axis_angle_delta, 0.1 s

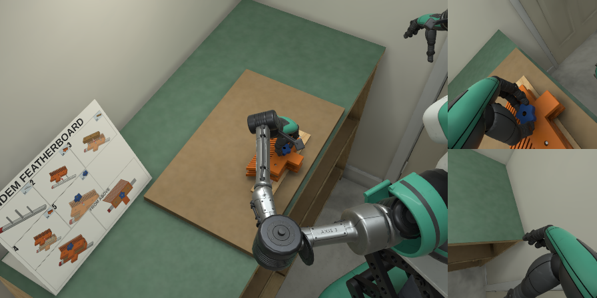R 477 -266 1087, -1 0 -100, 98 -18 -1, 96, tips 15 -12 123, 21 106 124, 4 106 125, -13 107 122, -28 104 102. L 452 240 955, 1 2 -100, -32 95 1, 24, tips 16 -27 124, 24 -70 126, 6 -63 126, -10 -41 59, -21 -41 53. Base. Camera -221 853 2109, 52 -32 -79, -52 -85 0

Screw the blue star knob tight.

right position: 0.0 0.0 0.0
left position: -0.1 0.0 0.1; rotation: -0.01 0.02 -1.00 28.5; gripper: 0.9; thumb: -0.1 -1.5 -0.4; index: -0.2 1.0 -0.2; middle: -0.1 0.9 -0.4; ring: 0.0 -0.1 -0.2; little: 0.0 0.0 -0.1
base: 0.0 0.0 0.0
